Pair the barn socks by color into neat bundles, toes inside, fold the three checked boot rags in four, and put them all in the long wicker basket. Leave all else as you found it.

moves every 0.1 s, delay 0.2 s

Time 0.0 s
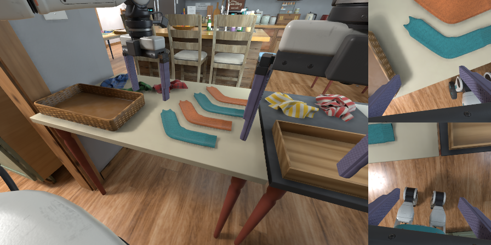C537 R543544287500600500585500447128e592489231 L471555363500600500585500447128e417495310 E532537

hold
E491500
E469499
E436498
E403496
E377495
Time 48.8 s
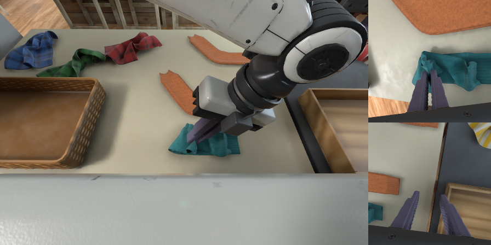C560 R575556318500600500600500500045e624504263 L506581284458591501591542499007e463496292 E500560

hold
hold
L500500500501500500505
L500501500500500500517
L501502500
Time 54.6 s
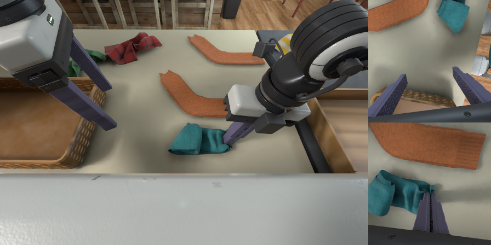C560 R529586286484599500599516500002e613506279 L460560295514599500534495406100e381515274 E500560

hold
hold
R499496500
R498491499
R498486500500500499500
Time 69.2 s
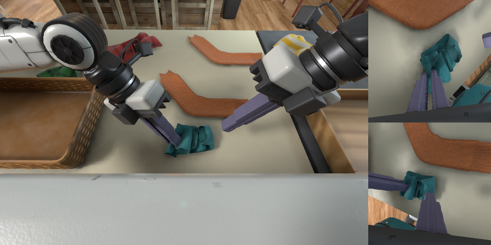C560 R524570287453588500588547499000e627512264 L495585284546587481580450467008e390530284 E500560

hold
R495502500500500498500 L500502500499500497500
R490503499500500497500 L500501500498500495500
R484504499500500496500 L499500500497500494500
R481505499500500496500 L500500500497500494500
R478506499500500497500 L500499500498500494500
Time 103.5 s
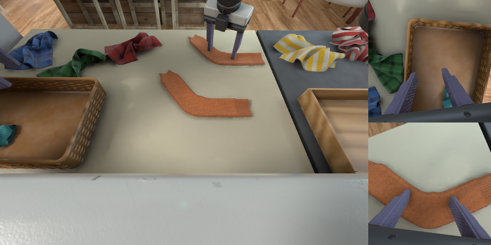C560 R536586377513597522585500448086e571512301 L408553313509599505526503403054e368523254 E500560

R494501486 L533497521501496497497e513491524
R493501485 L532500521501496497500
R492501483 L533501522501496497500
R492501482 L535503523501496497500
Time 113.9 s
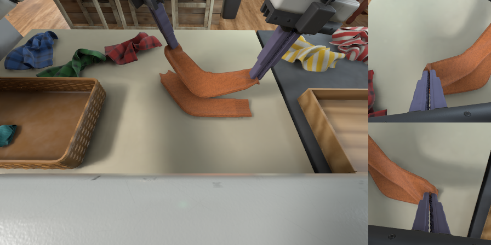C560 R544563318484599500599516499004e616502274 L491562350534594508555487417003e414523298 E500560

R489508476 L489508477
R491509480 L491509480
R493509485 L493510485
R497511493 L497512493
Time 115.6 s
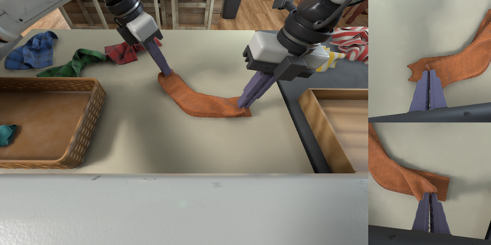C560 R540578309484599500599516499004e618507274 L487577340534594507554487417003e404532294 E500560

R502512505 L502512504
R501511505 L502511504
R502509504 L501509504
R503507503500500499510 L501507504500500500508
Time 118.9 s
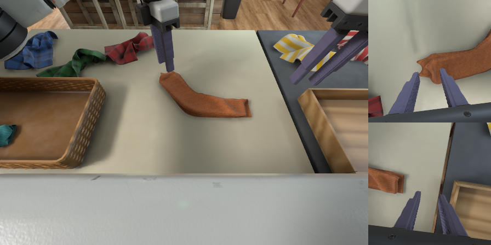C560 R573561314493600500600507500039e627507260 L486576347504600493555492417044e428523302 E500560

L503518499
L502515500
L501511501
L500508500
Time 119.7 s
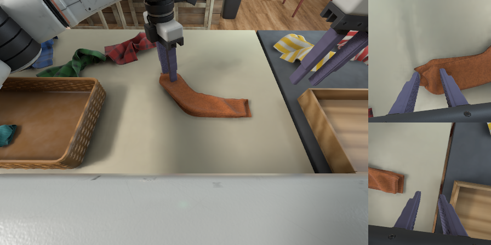C560 R573561314493600500600507500039e627507260 L487586347504600494555493417044e428528302 E500560

L503503496498500499490
L503503495497500499490
L503502495497500498490
R500500500 L503502495497500498500
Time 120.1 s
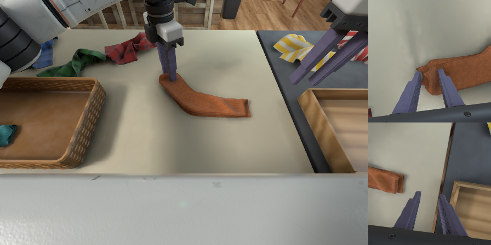C560 R573561314493600500600507500039e627507260 L488586346504600493555492417034e428528302 E500560

L503503496497500498490
L503503496497501498500
L502503495497501498490
L502503495497500498490
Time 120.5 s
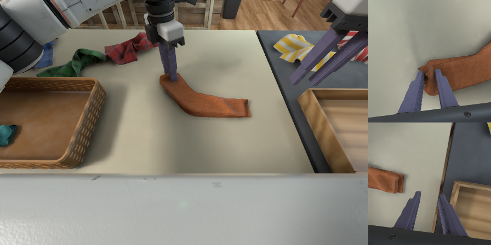C560 R573561314493600500600507500039e627507260 L489586345507599490554488417024e429529302 E500560

L502503496497500499493
L502503496498500499493
L502503496
L502503496
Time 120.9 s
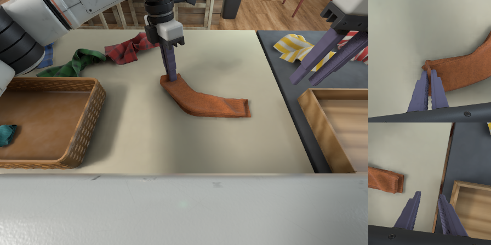C560 R573561314493600500600507500039e627507260 L490586343509599486554484417006e429530302 E500560

hold
hold
hold
L501496498500500501500
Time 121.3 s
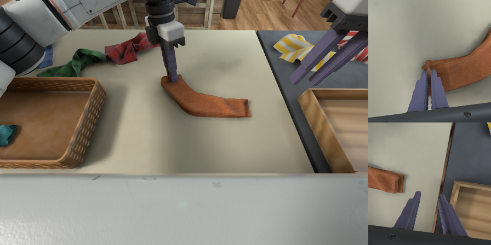C560 R573561314493600500600507500039e627507260 L491586342509599486554483417006e428530302 E500560

L501490498502500502500
Re500500500 L502484498503500502500e500487500
L503480497503500502495
L504480495503500502500
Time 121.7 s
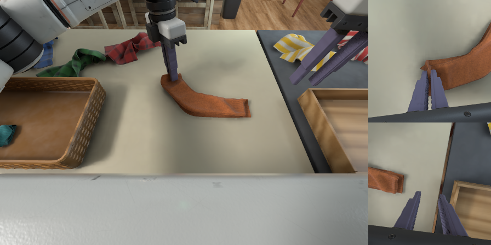C560 R573561314493600500600507500039e627507260 L491582341507599489554487417006e428527302 E500560

L505482493503500502500
L506484491503500502500
L507486490504500503500
L507490489504500503500
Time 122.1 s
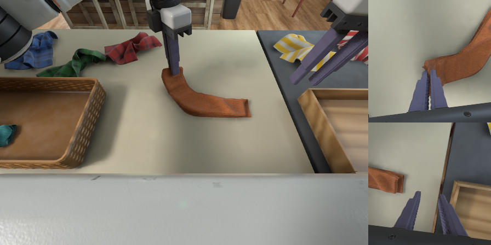C560 R573561314493600500600507500039e627507260 L493574338504600494554492416005e429522302 E500560

L507494489504500503500
L507496488505500503500
L508497488505500504500
L508498488505500504500
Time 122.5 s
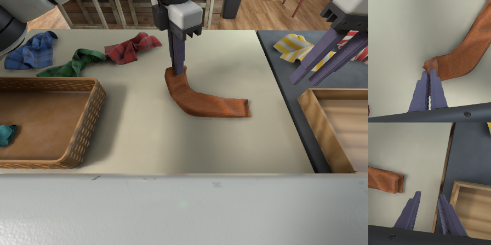C560 R573561314493600500600507500039e627507260 L496571333499600501555501416004e430519302 E500560

L507499488505500503500
L507501489505500503500
L507504489505500504500
L507507489506500504500e508495500
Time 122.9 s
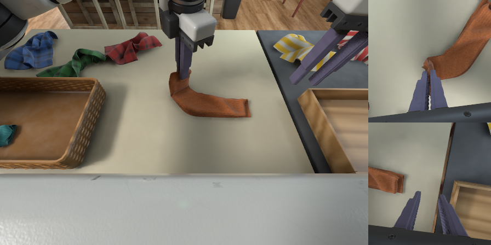C560 R573561314493600500600507500039e627507260 L500571328494599509554511417004e433517302 E500560

L507509489506500503500
L506510490506500503500
L506510492505500504500
L505510493505500504500
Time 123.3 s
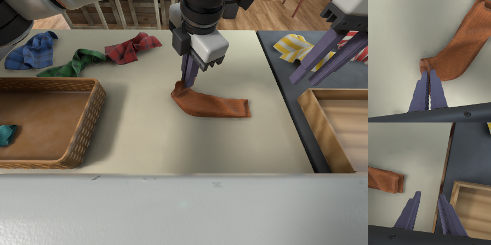C560 R573561314493600500600507500039e627507260 L503574324489598518553521418004e436516302 E500560

L504511494504500503500
L502512495504500502500
L502511496504500502500
L502509497504500502500
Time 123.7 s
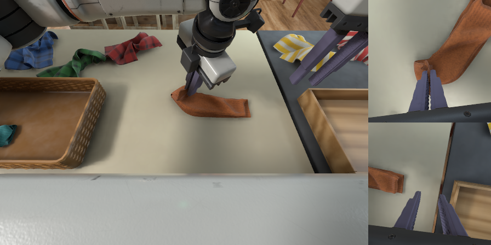C560 R573561314493600500600507500039e627507260 L504579321484596524552529420004e440517302 E500560

L502507498503500502500
L501504499502500502500
hold
L500500500
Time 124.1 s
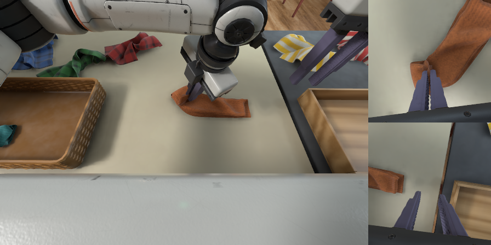C560 R573561314493600500600507500039e627507260 L505582320481594529551534421004e443518302 E500560

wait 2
L500500500500500500510
L500500500500500500508
L500501499
hold
L500500500500500500511
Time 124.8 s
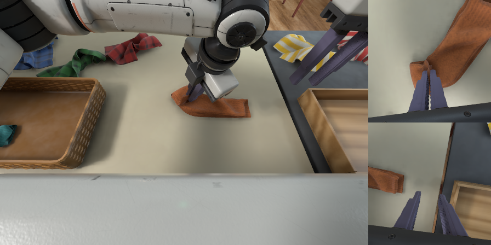C560 R573561314493600500600507500039e627507260 L505582320481594529551534421015e443518302 E500560

L501500500
L502500498500500499515
L503500494498500498500
L504499492496500498500
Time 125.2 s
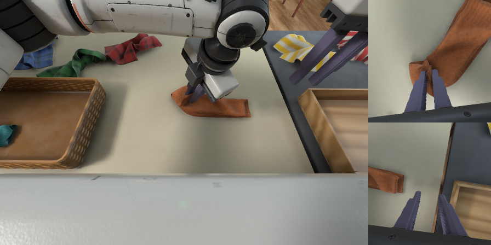C560 R573561314493600500600507500039e627507260 L506583320481594529551534421021e443518302 E500560

L506498492495500497500
L505496493494500496505
L502490497493500496500
L500485501492500495503
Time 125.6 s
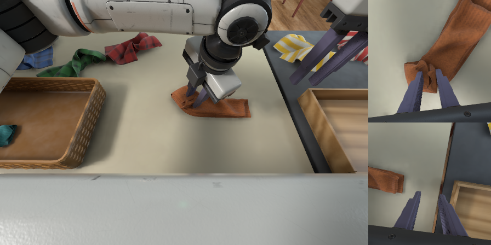C560 R573561314493600500600507500039e627507260 L508582316485596523552527419033e442519303 E500560

L498483503492500494500
L496486505492500495500
L495493508493500496500
L493500512494500496500
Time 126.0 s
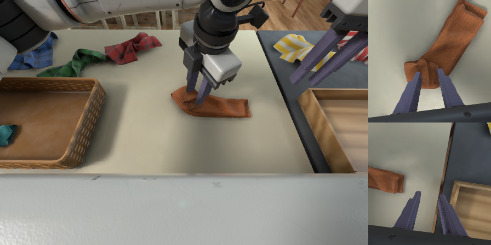C560 R573561314493600500600507500039e627507260 L507576317493599511554513417035e437519303 E500560

L490503515494500496500
L489503517494500496500
L489503517494500496500
L489503516495500497503
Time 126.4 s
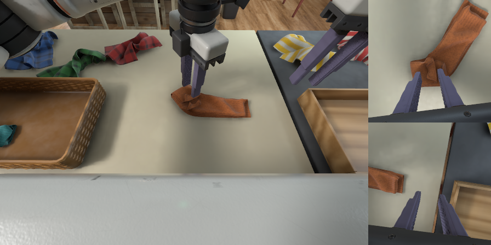C560 R573561314493600500600507500039e627507260 L504575322499600501554502416035e432522303 E500560

L491502514495500497500
L494501510495500497500
L497501505
Le497497499
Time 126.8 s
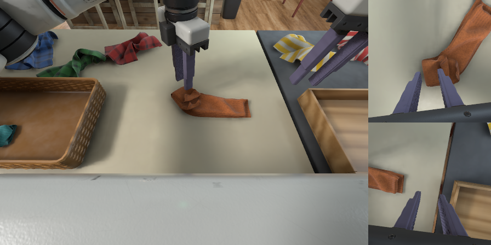C560 R573561314493600500600507500039e627507260 L499576329504600493554491416038e430525302 E500560

hold
hold
hold
hold
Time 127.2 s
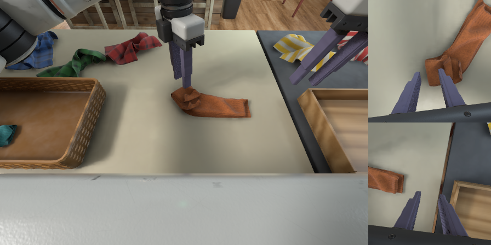C560 R573561314493600500600507500039e627507260 L499576330505600491554490416038e430524302 E500560

L500505497500499499500
L500511494499499499497
L499515494
L499516495499499500500
L500514496
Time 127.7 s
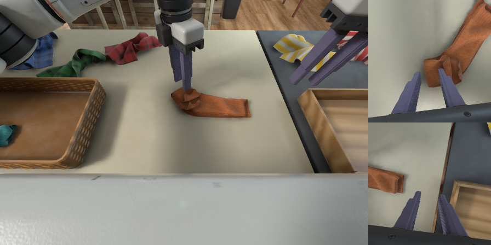C560 R573561314493600500600507500039e627507260 L499580328506599491555489417038e428527302 E500560

L500511498
L500509500
L500508500
L500505500
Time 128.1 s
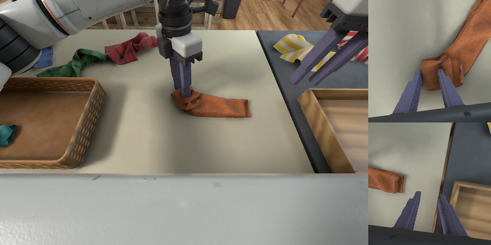C560 R573561314493600500600507500039e627507260 L499585327506599490555489418035e427530302 E500560

L500504500500500500494
L501504498498500499500
L502503497496500498488
L503503496496500497500
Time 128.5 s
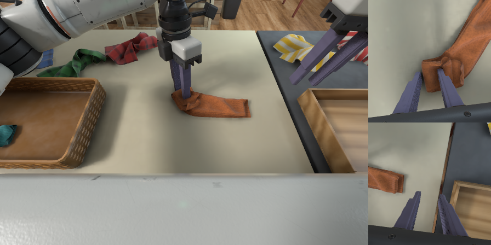C560 R573561314493600500600507500039e627507260 L499586327507599490555488418035e427531302 E500560

L503503496496500497484
L501503497496500498500e499500500
L501503498496500498492
L502503497496500497500
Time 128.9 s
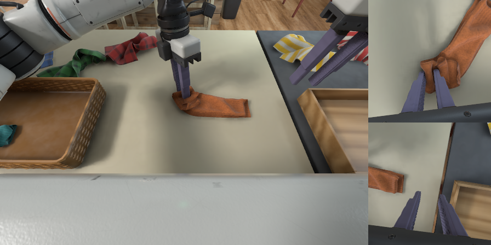C560 R573561314493600500600507500039e627507260 L500586325511598483555480419018e427531302 E500560

L501504497496500497494
L501504497497500499494
L501504498
L501504498
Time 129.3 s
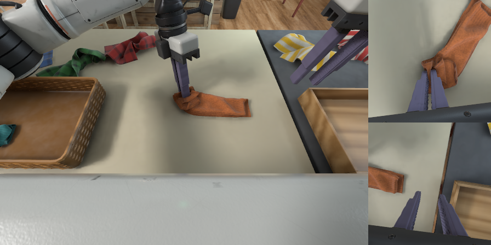C560 R573561314493600500600507500039e627507260 L501585324516596478554473420006e426532302 E500560

hold
hold
hold
hold
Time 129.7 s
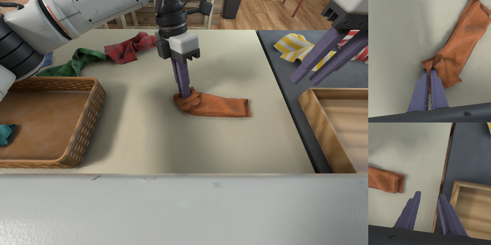C560 R573561314493600500600507500039e627507260 L501585324515596477554473420006e427532302 E500560

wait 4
R503500501 L501499498501498502500
R505499502 L502493497503495503500
R508497503 L503488497503494503500
R510496504 L504485498503494503500
R512496504 L505485497504492504500
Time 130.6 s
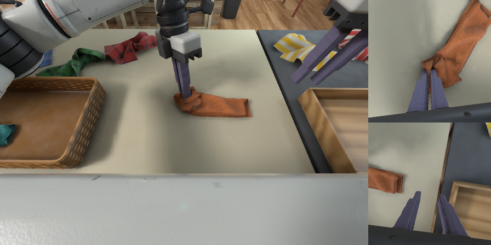C560 R574560315493600500600507500039e628507259 L501583323513597481558477422006e427530302 E500560

R513497505 L505486495505489505500
R514496505 L505486493505488505500
R514496505 L506488493505488505500
R514496505 L507490493505488505500
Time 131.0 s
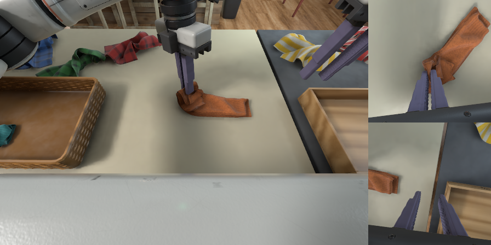C560 R579559317493600500600507500039e629508258 L504577321509599489570485430006e429524302 E500560

R513496505 L507492493505488505500
R512497505 L508495494504487505500
R511497504 L509497495503485506500
R509498503 L510499494503485507500
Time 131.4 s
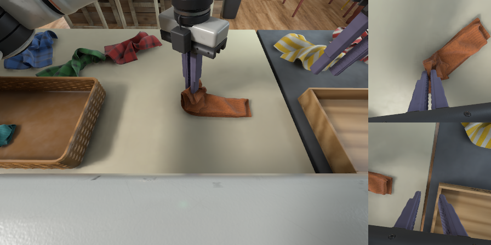C560 R585557319493600500600507500039e629508257 L506573318503600497582496443006e434519302 E500560

R506498503 L511499494504485507500e524488499
R503499502 L511499495504485507500e524483497
R501500500 L511500496503485506500e523480495
L510502496502487505500
